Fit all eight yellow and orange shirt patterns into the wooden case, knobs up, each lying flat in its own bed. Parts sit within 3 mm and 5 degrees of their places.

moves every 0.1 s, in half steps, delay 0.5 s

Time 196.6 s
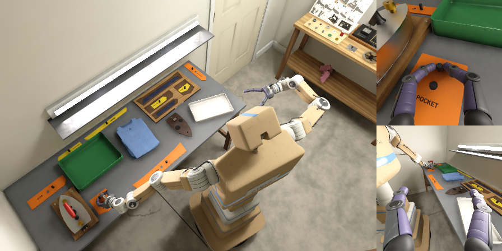C559 R596836501409517463463504593126t500426646i500574647e686819474 L362914371426557536544500590011t500515646i500487647e461851374

L502496496i500532481
hold
hold
L500498498
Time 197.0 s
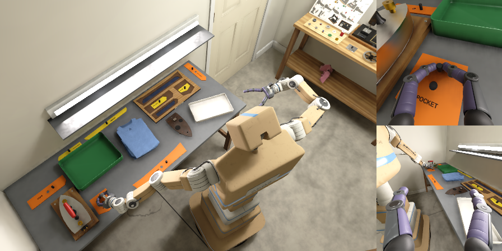C559 R596836501409517463463504593126t500426646i500574647e686819474 L362914371427557536544500590007t500513645i500489646e461851374

hold
hold
L504480500498494496500
L506464500496486494500
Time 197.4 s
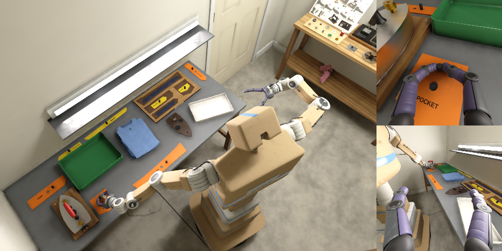C559 R596836501409517463463504593126t500426646i500574647e686819474 L362914371427557536544500590007t500513645i500489646e461851374

L506460502496476494500
L506466502496468494500
L508470500498464496500
L510476500500462498500
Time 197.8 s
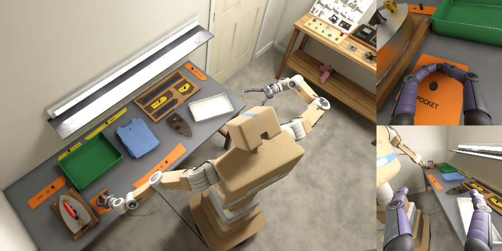C559 R596836501409517463463504593126t500426646i500574647e686819474 L362913370427559535543500591007t500513645i500489646e461851376

L510480500500462500500
L510484500500462500500
L510484500500460500500
L512486499498460500500
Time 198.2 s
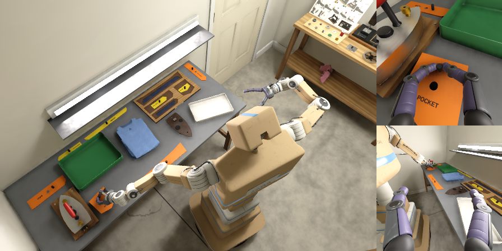C559 R596836501409517463463504593126t500426646i500574647e686819474 L363906370424562517522501597007t500513645i500489646e466849389

L512484497498460500500
L512484497500460500500
L512482497500462498500
L516480497500462498500
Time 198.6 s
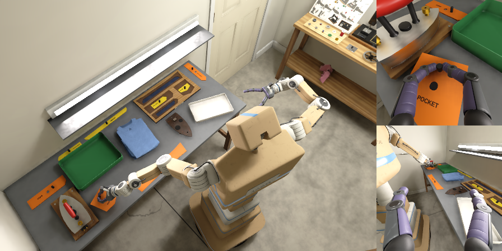C559 R596836501409517463463504593126t500426646i500574647e687819474 L365902370422562495494500600007t500513645i500489646e470845399

L520474495500462500500
L524470495500464500500
L516478495500476500500
L506490496
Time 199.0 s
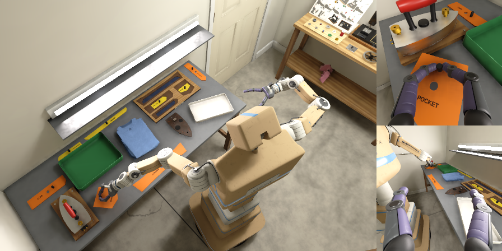C559 R596836501409517463463504593126t500426646i500574647e687819474 L367899369427562472465501594007t500513645i500489646e470839405

hold
hold
hold
hold
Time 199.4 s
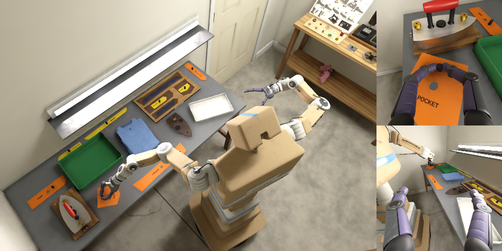C559 R596836501409517463463504593126t500426646i500574647e687818474 L372894368435562456444501583007t500513645i500489646e469833409

L500498498
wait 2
L500498498 B500500498
B502498492
B505496482
B508494472
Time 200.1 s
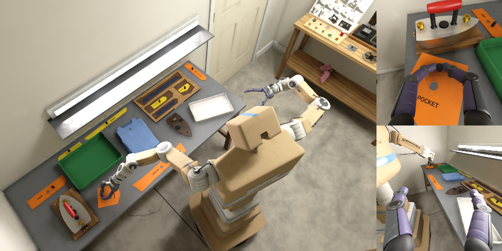C559 R596836501409517463463504593126t500426646i500574647e687818474 L372894368436562456444501583007t500513645i500489646e469833409

B511493464
B514491455
B515489447
B517486439
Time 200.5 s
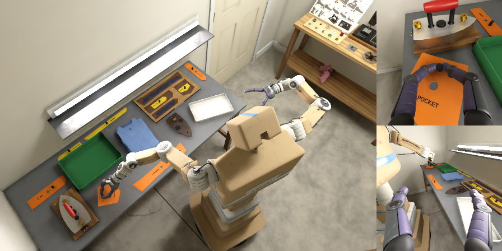C559 R599836501408517465465504594126t500426646i500574647e689818472 L371895374434562457446501584007t500513645i500489646e469833413

B519485434
B521484428
B522483423
B522482420
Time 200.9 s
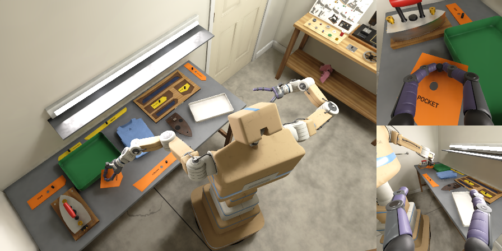C559 R615836504404517478478504597126t500426646i500574647e700819463 L372895408429562466458501591007t500513645i500489646e475833433

B522482419
B523482417
B523482419
B523482420
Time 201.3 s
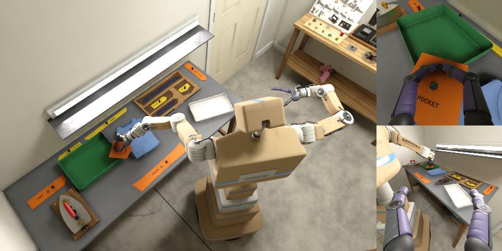C559 R641836505401517498499504600126t500426646i500574647e716818446 L384895462424562482478501597007t500513645i500489646e489833464

B522483423
B520484428
B519485432
B517486438
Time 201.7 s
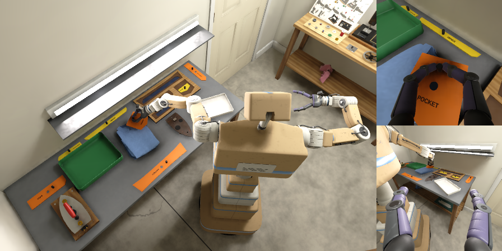C559 R671836497404517522523504597126t500426646i500574647e729818422 L411895518422562501502501600007t500513645i500489646e514833495

B516487444
B514490452
B511492461
B509493469
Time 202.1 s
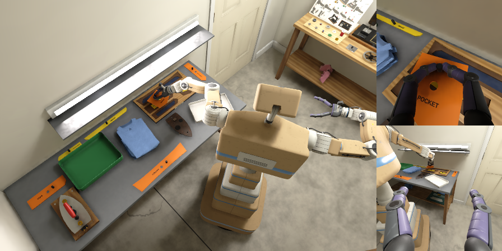C559 R696836485411517543544504590126t500426646i500574647e736818399 L446894562424562518524501597007t500513645i500489646e542833517

B506495479
B503498489
hold
hold
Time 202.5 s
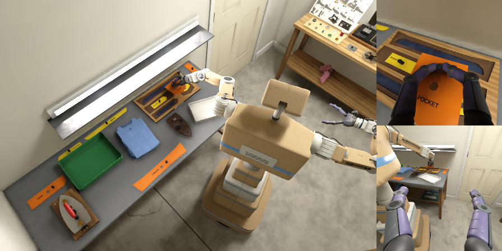C559 R710836474418517555557504582126t500426646i500574647e737818383 L475894587427562529538501593007t500513645i500489646e563833529

hold
hold
hold
L506518502
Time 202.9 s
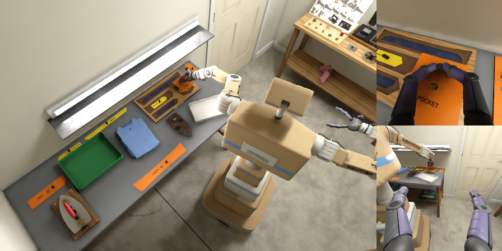C559 R714836470421517559560504580126t500426646i500574647e737818378 L484894593428562532542501591007t500513645i500489646e569833531

L510540504498502498500
L508546502
L502544498
L500538498
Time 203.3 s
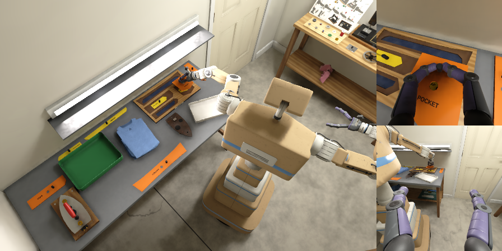C559 R714836470421517559560504580126t500426646i500574647e738818378 L483895593429562532542501591007t500513645i500489646e569833531

L498532498
L500516500
L500504498
hold
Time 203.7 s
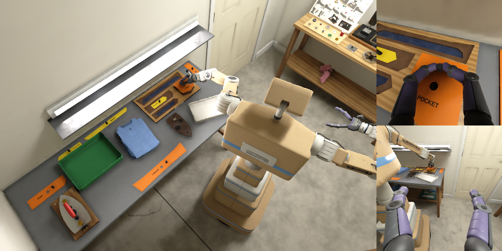C559 R714836470421517559560504580126t500426646i500574647e738818378 L485904594429563532542502591007t500513645i500489646e565837530

hold
hold
hold
L500496500
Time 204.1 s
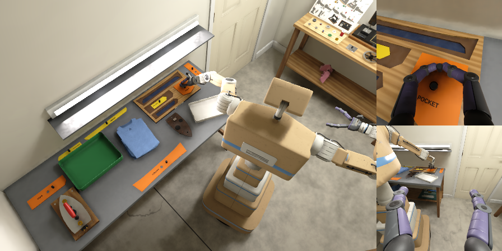C559 R714836470421517559560504580126t500426646i500574647e738818378 L485909594429563532542501591007t500513645i500489646e563839529

L502496500
hold
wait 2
L500500498
L500502498502500502500
